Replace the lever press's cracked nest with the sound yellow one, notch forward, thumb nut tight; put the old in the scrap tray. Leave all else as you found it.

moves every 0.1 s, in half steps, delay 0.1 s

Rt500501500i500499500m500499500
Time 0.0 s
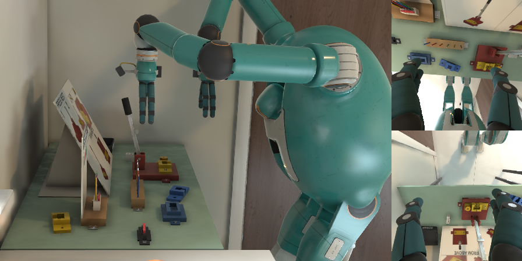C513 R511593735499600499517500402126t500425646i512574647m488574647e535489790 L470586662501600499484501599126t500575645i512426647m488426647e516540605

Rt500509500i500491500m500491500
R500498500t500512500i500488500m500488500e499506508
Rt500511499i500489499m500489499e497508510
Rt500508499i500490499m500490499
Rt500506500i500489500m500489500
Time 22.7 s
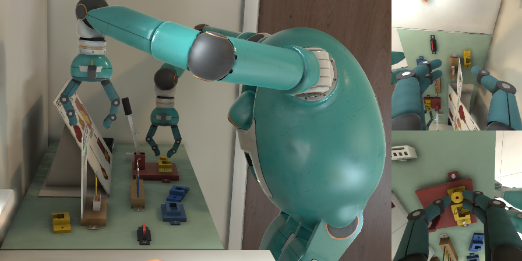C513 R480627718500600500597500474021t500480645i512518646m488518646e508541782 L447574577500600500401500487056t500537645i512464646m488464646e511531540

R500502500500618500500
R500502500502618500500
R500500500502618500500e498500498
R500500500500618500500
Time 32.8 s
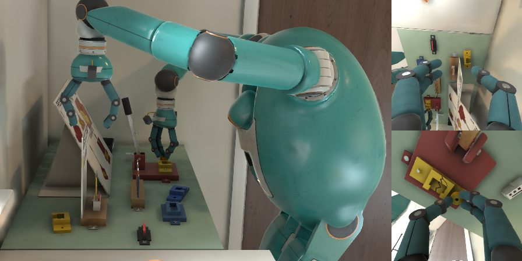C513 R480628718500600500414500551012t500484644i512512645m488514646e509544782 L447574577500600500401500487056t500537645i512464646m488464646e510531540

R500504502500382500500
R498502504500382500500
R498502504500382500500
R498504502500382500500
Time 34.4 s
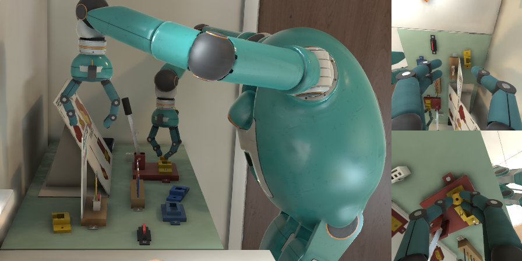C513 R480628718500600500599500485012t500485644i512513645m488515646e507540781 L447574577500600500401500487056t500537645i512464646m488464646e510531540

R500504498500382500500e496492498
R500504500500382500500
R500504500500382498500
R500504500500390498500
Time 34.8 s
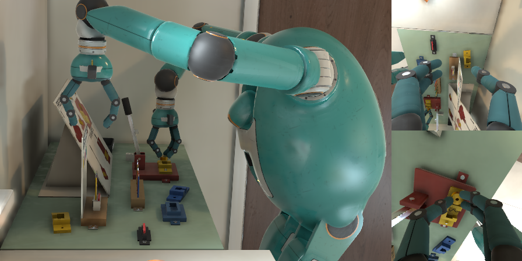C513 R480628718500600500574500567012t500485644i512513645m488515646e507539781 L447574577500600500401500487056t500537645i512464646m488464646e511531540

R500504500500430500500
hold
hold
hold
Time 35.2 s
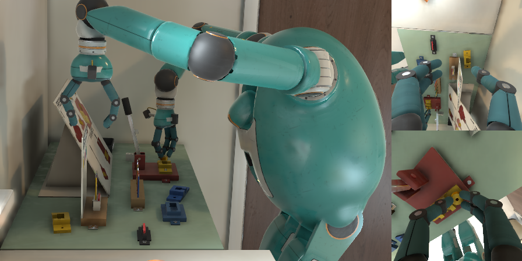C513 R480628718500600501550500587012t500485644i512513645m488515646e507539781 L447574577500600500401500487056t500537645i512464646m488464646e511531540

R502496502500506498500i500499500
R502490502500518498500t500499501i500502501m500501500
R500492500500556500500t500496501i500505501m500503500
R498496500500592502500t500495502i500506501m500504501
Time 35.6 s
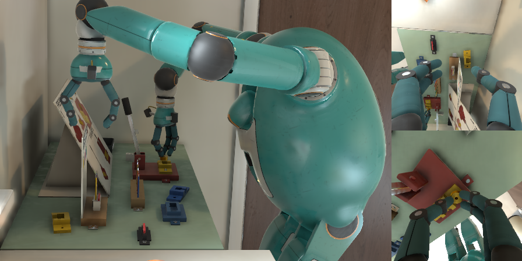C513 R480627718500600500566500575014t500484644i512514646m488515646e507538781 L447574577500600500401500487056t500537645i512464646m488464646e510531540

R500500500500608500500e502498502
R500500500500612500500
R500500500502612500500t500499500
R500502500502612500500m500501500
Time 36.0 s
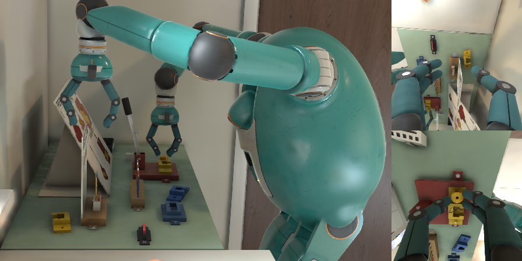C513 R480626718500600500600500502020t500481646i512518646m488518647e508539781 L447574577500600500401500487056t500537645i512464646m488464646e511531540

R500502500500614500500
R500500498500612500500
R500500500500612500500e500498500
R500500500500612500500
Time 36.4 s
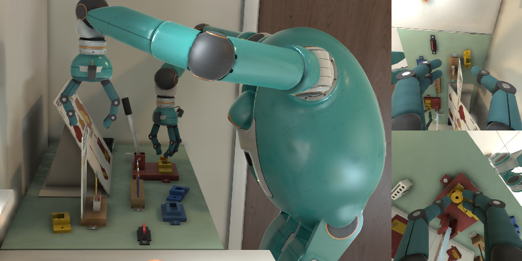C513 R480627718500600500567500426021t500480645i512518646m488519647e508540782 L447574577500600500401500487056t500537645i512464646m488464646e510531540

R500500500502612500500
R500500500502612500500
R500500500500612500500
R500500500500612500500
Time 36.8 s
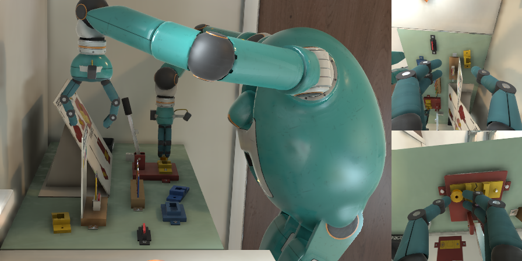C513 R480627718500600500489500401021t500480645i512518646m488519647e508541782 L447574577500600500401500487056t500537645i512464646m488464646e510531540

R500500500500614500500
R500500500500614500500e500500498
R500500500502612500500
R500500500502612500500
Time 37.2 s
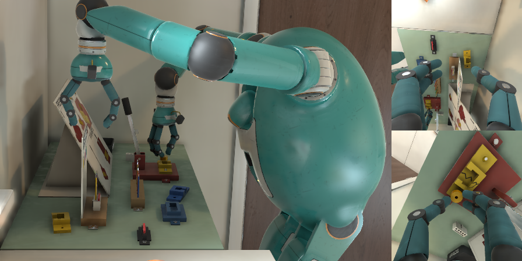C513 R480626718500600500418500443021t500480645i512518646m488519647e508541782 L447574577500600500401500487056t500537645i512464646m488464646e511531540

R502502500500612500500
R500500500500612502500
R500500500500612500500e500502498
R500500500500612500500
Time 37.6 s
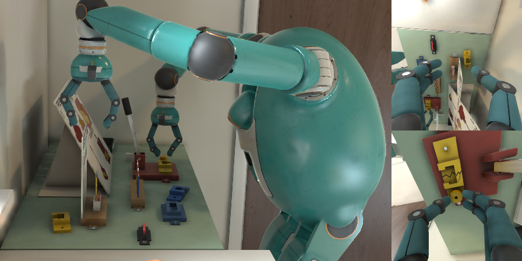C513 R480627718500600500403500524021t500480645i512518646m488519647e509542782 L447574577500600500401500487056t500537645i512464646m488464646e511531540

R500500500502610500500
R500500500502612500500
R500500500500612500500
R500500500500606500500e500498500
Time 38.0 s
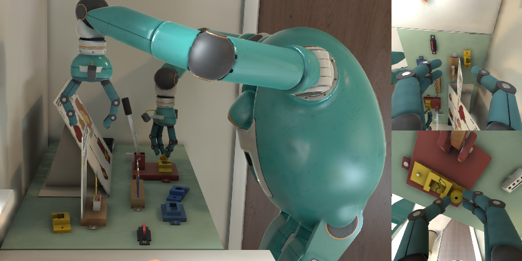C513 R480627718500600500453500588021t500480645i512518646m488519647e509544782 L447574577500600500401500487056t500537645i512464646m488464646e511531540

R500500500500566500500
hold
hold
hold
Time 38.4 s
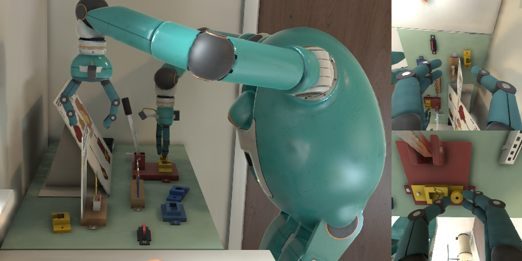C513 R480627718500600500481500598021t500480645i512518646m488519647e509543782 L447574577500600500401500487056t500537645i512464646m488464646e511531540

R500504500t500504500i500496500m500496500
R500508500500496500500t500503499i500498499m500498499
R500510500500488500500t500503500i500497500m500497500
R500508500500476500500t500503499
R500506502500442500500t500505498i500497499m500497499
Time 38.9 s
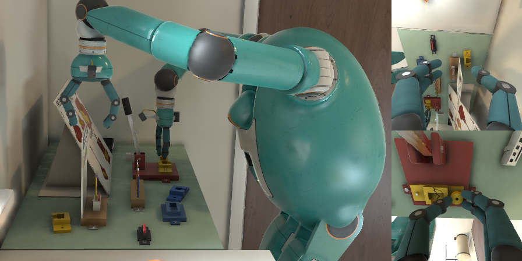C513 R480628718500600500474500597015t500483645i512516646m488516646e509544782 L447574577500600500401500487056t500537645i512464646m488464646e511531540

R500504502500408500500t500504499m500497499
R500504502500390500500
R500504502500386500500
R500504502500386500500e498492500
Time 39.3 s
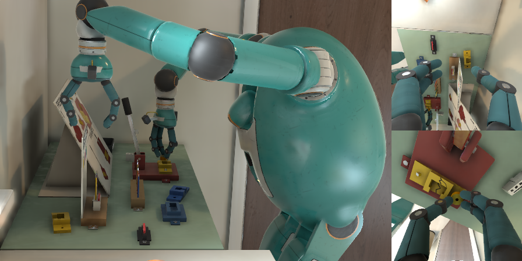C513 R480628717500600500419500559013t500485645i512514645m488515646e509544782 L447574577500600500401500487056t500537645i512464646m488464646e511531540

R498504504500386500500
R498504504500386500500
R498504502500386500500t500504499
R496504502498384500500
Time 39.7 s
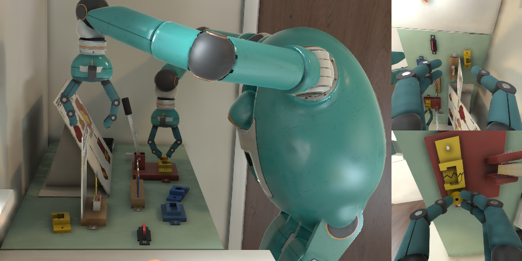C513 R480628718500600500403500477013t500485645i512514645m488515646e508543782 L447574577500600500401500487056t500537645i512464646m488464646e510531540

R496504502498386500500e498492498
R496504502500386502500i500498500
R496504500500384502500m500497499
R496504500498386500500
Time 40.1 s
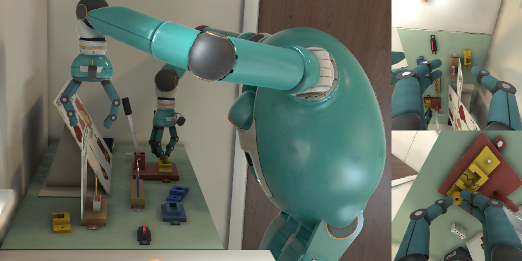C513 R480628718500600500453500412012t500485645i512514645m488515646e508541782 L447574577500600500401500487056t500537645i512464646m488464646e510531540

R496506500498386500500
R496506500498386500500e496494496
R496504498498384500500
R498504498498384500500
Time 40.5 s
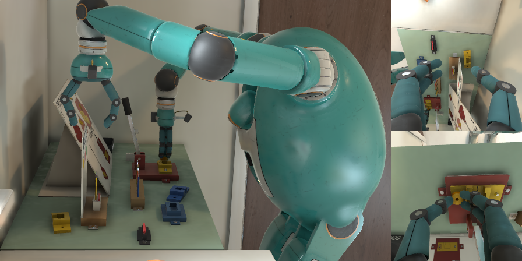C513 R480628718500600500536500407012t500485645i512514646m488515646e508540781 L447574577500600500401500487056t500537645i512464646m488464646e510531540

R498506498498386500500
R498506498500386500500
R500506498500386500500
R500506498498386500500e496494496
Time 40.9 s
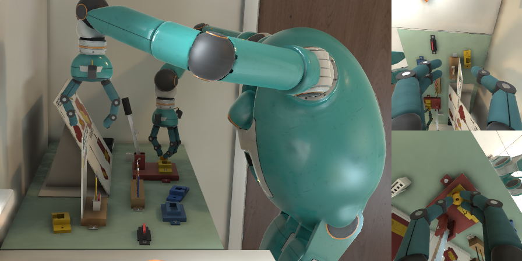C513 R480628718500600500594500466012t500485644i512514646m488515646e507540781 L447574577500600500401500487056t500537645i512464646m488464646e510531540

R500506498498386498500
R500506500500384498500
R502506500500394500500
R502506500498440500500
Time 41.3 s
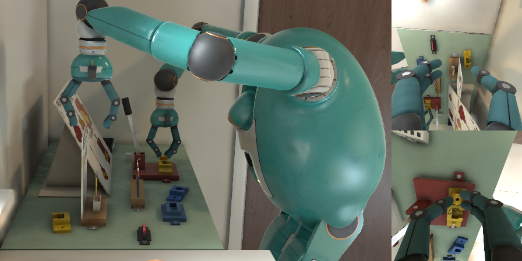C513 R480628718500600501588500548012t500485644i512514646m488515646e507539781 L447574577500600500401500487056t500537645i512464646m488464646e510531540

R502506500500496498500
R502506500500548498500
R502506500500578500500
R502506500500556500500
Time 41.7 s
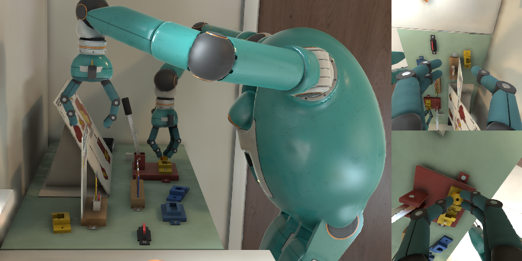C513 R480628718500600500591500541012t500485644i512514646m488515646e507539781 L447574577500600500401500487056t500537645i512464646m488464646e510531540

R502506500500520500500
hold
R502506500500502498500
hold
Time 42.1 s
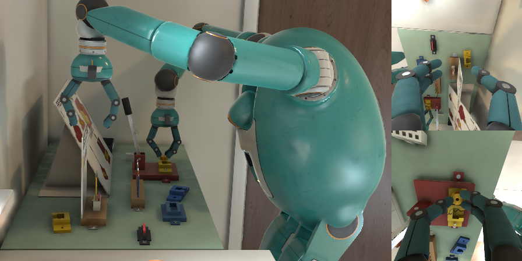C513 R480628718500600500597500525012t500485644i512514646m488515646e507539781 L447574577500600500401500487056t500537645i512464646m488464646e510531540

hold
R502498498t500502500i500499500
R502494498t500501500m500499500
Rt500499500i500501500m500502500
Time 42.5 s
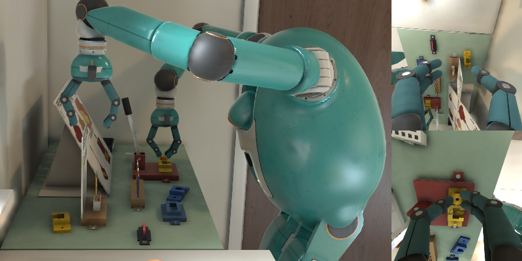C513 R480627718500600500597500524011t500486645i512513646m488514645e507539781 L447574577500600500401500487056t500537645i512464646m488464646e510531540

R500498500t500497500i500503500m500504501
R498500500t500495500i500505500m500505500
R498504502t500493500i500507500m500506500
R498508500t500494501i500506501
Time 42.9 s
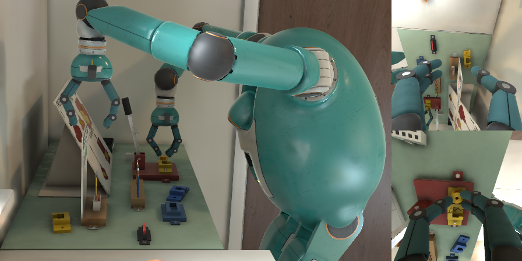C513 R480627718500600500597500524018t500482645i512516646m488518646e507539781 L447574577500600500401500487056t500537645i512464646m488464646e510531540

R500512500i500505501m500504501
R500512500e496500496
R500512500t500499500
Rt500499500
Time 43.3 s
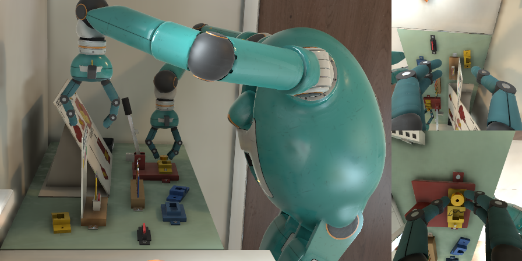C513 R480629718500600500597500524027t500477645i512522647m488522647e506539780 L447574577500600500401500487056t500537645i512464646m488464646e511531540

hold
hold
hold
Rt500504500i500496500m500495500
Rt500505500i500495500
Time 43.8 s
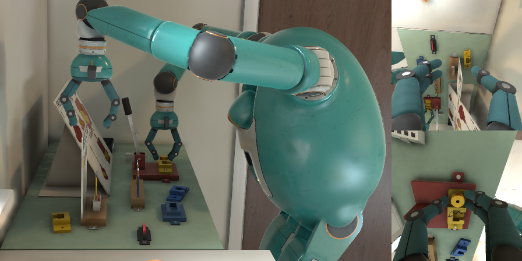C513 R480630718500600500597500524028t500477645i512522647m488522647e506540780 L447574577500600500401500487056t500537645i512464646m488464646e511531540

Rt500505500i500495500m500495500
Rt500505500i500495500m500495500
Rt500501500i500495500m500499500
Rt500501499i500499499m500498499
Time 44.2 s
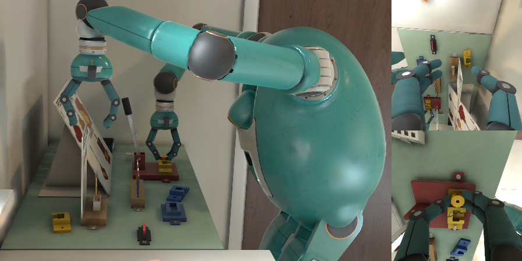C513 R480630718500600500597500524018t500482645i512517647m488518647e506540780 L447574577500600500401500487056t500537645i512464646m488464646e511531540

Rt500507497i500495498m500494498
R500502500t500514495i500491497m500489496
R500500500500498500500t500515495i500490497m500488496
R502498500500492500500t500514495
R502496502500482500500i500490496
R502496502500464500500t500515494i500489496m500488496
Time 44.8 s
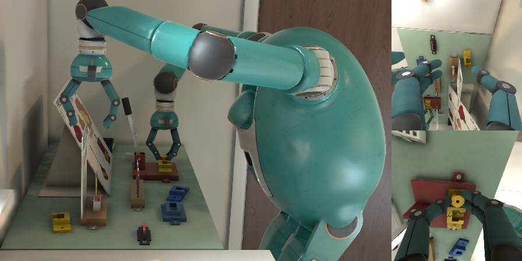C513 R480630718500600500595500531016t500483645i512515646m488517647e506540780 L447574577500600500401500487056t500537645i512464646m488464646e511531540

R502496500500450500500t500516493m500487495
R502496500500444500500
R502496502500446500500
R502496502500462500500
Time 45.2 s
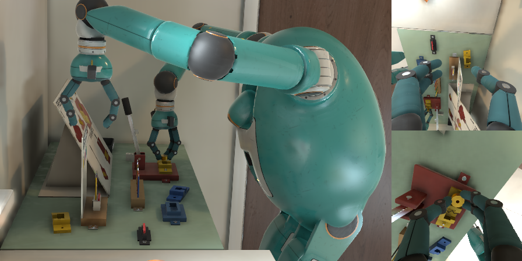C513 R480629718500600500576500565015t500483645i512515646m488517647e507539781 L447574577500600500401500487056t500537645i512464646m488464646e511531540

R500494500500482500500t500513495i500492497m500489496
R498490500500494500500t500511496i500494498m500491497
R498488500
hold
